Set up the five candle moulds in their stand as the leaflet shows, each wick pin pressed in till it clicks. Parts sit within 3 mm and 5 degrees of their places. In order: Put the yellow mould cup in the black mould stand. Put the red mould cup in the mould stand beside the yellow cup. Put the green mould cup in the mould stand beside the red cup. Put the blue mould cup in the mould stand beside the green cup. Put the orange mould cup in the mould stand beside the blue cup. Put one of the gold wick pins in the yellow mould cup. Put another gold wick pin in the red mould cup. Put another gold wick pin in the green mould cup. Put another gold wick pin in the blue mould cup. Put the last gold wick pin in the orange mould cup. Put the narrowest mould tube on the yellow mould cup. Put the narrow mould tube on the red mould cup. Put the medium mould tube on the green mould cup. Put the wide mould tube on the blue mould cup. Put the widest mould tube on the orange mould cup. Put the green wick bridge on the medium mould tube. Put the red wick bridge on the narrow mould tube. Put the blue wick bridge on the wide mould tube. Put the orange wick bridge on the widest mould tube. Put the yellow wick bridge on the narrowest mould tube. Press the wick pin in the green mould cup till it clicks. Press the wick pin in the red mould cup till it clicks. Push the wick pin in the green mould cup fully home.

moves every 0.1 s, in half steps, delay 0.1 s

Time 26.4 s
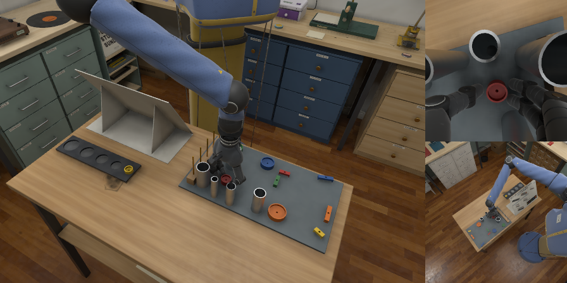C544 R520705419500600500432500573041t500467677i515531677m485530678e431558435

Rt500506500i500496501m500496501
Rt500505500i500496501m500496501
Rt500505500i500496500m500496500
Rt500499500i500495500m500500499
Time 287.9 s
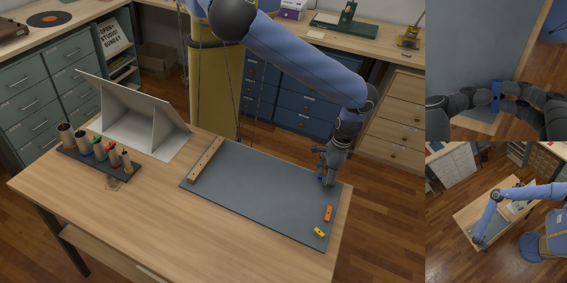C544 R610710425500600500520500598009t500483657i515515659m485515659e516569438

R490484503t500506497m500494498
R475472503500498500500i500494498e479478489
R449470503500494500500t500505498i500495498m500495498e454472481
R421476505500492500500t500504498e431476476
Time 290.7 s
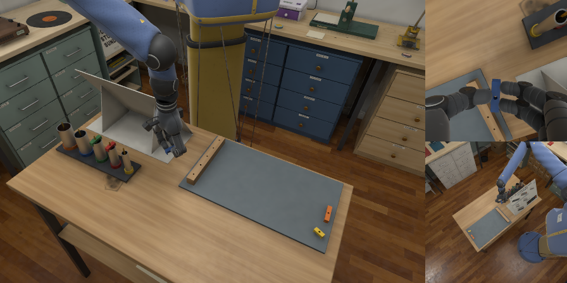C544 R470679429501600500440500580010t500482658i515515660m485515660e386530459

R399480526500480502500e412504583
R399482530500480502500e415510587
R400484535500482502500
R402486539502482502500
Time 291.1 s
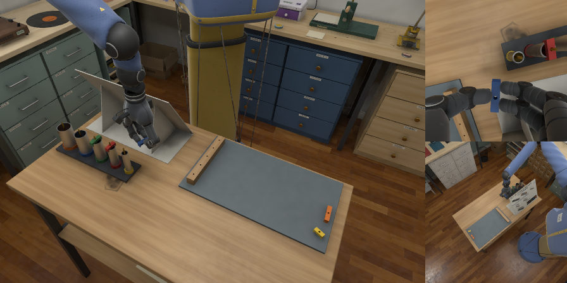C544 R447675434501600500428501570010t500482658i515515660m485515660e366530478

R403486541502482502500
R405488545500484502500
R411490546500486502500
R419490545500486502500
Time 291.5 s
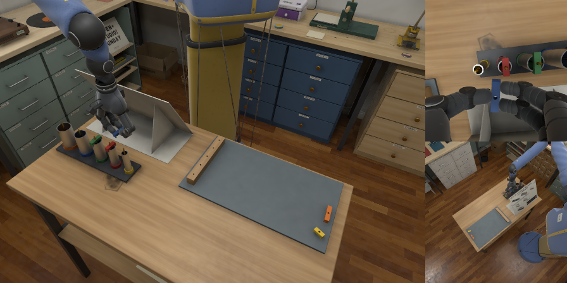C544 R425673443501600500419501559010t500482658i515515660m485515660e348539504

R419490547502488502500
R416490549502488502500e462558612
R417492547500490502500e471540605
R419498543499492504500e479524590
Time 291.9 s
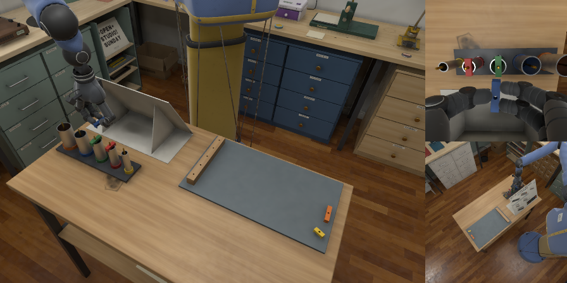C544 R406671453502600500414501550010t500482658i515515660m485515660e337553530

R433506535499492504500
R456520526
R476526515502498502500e496492514
R491514505e498488500
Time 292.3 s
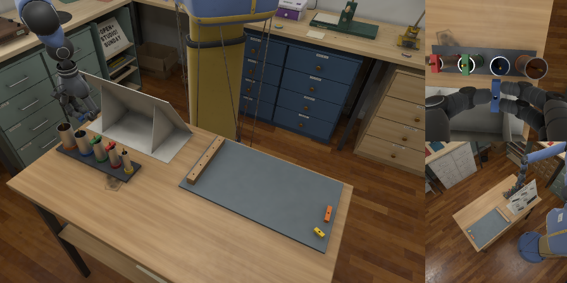C544 R391673460501600500411501545010t500482658i515515660m485515660e334557546

Re500496498
hold
R501496504
R498498498
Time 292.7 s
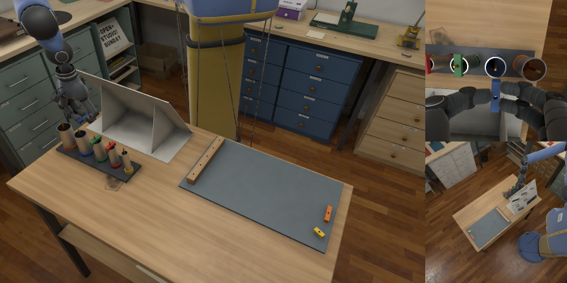C544 R390675461500600500411500545010t500482658i515515660m485515660e334556546

R489502476e503486476
R485506462e505478462
R487508462e505478464
R490506470e504482474
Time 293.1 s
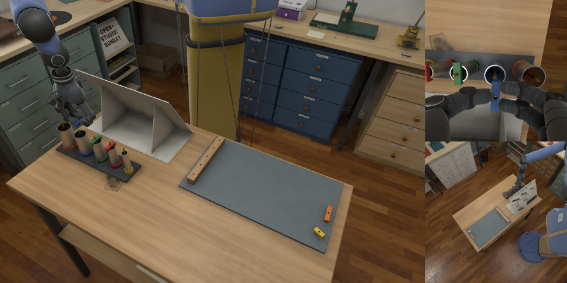C544 R388677456500600501411500545010t500482658i515515660m485515660e335553541

R494506487
R500504500
hold
R502498502
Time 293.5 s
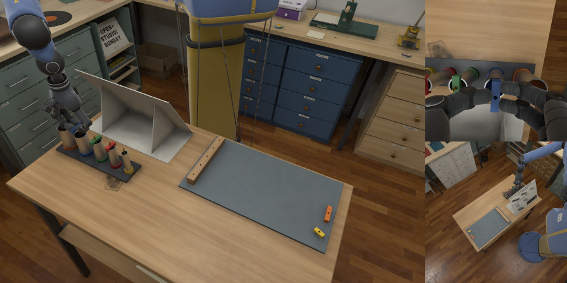C544 R386679452500600501411500545010t500482658i515515660m485515660e335551537

hold
hold
hold
hold
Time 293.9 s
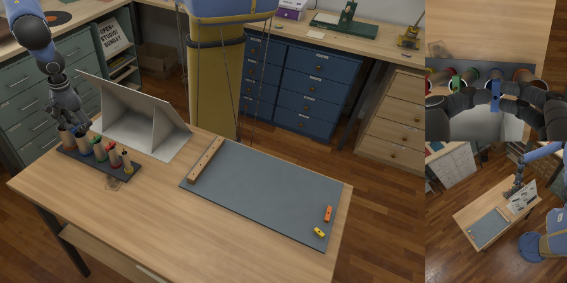C544 R386679451500600500411500545010t500482658i515515660m485515660e335551537

R503496505
R503494505
hold
hold
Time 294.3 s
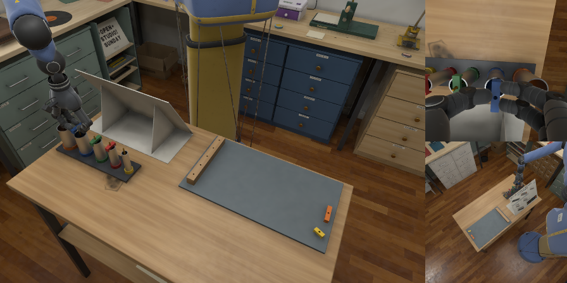C544 R386679452500600500411500545010t500482658i515515660m485515660e335551537

R502500502
R502504500
R502504500
R502502502
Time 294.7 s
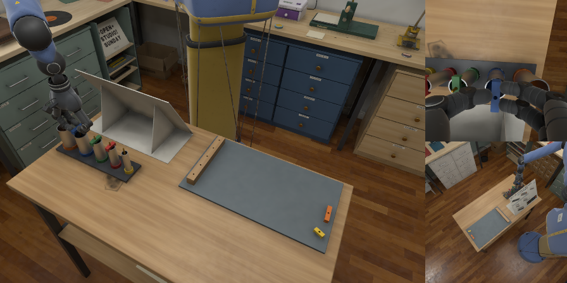C544 R386680451500600500411500545010t500482658i515515660m485515660e335551536

R499502504
R499502504
R502500502
hold
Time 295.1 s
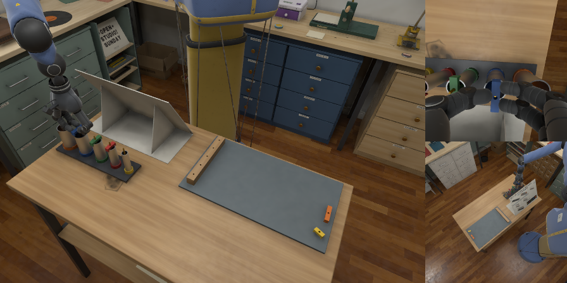C544 R386681452500600500411500545010t500482658i515515660m485515660e336551536

hold
hold
R502510502
R501520504i500498499m500497498
R501518504
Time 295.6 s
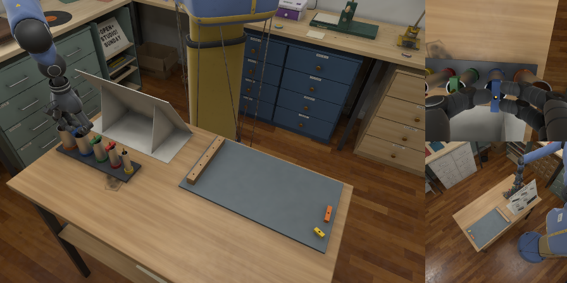C544 R386682451500600500411500545010t500482658i515515660m485515660e336550535

R502510502
R502502502
hold
hold
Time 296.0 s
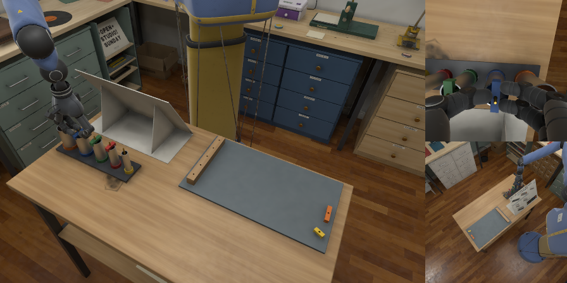C544 R386686451500600500411500545010t500482658i515515660m485515660e336550534

Rt500502499i500499500m500498499
Rt500500499i500499500m500499500
Rt500498500i500502500m500502500
Rt500497500i500503500m500503500
Ri500504500m500504500
Rt500498500
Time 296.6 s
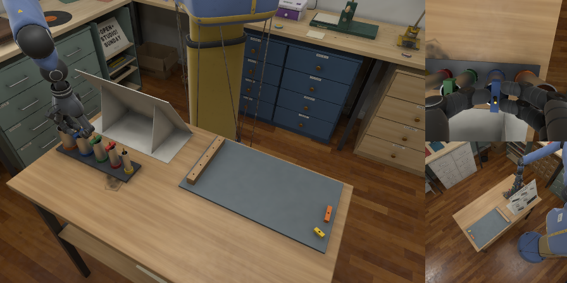C544 R386686451500600500411500545014t500480658i515516660m485516660e336550534

hold
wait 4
R502496502
R502486502
R501468504
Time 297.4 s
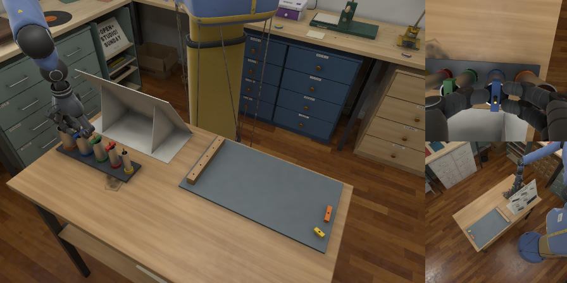C544 R386686451500600500411500545018t500479658i515519660m485519660e336550534

R508450501
R518436499
R542440490
R577458480
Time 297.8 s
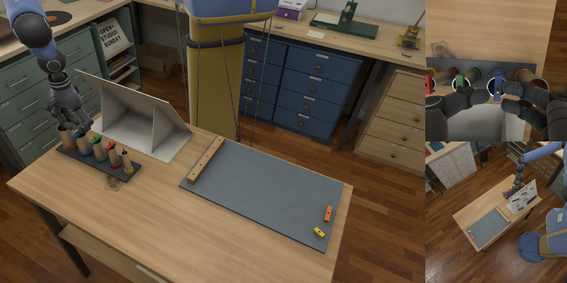C544 R388676451500600500411500545018t500479658i515519660m485519660e335550537

R601480472
R607496468
R607506470
R607508472e540490401
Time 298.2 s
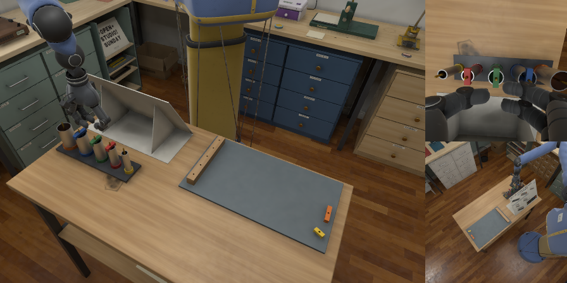C544 R407671445500600500411500545018t500479658i515519660m485519660e340548520

R605510474e546490401
R605508472e550490404
R607508472e556492403
R607510472e561496408
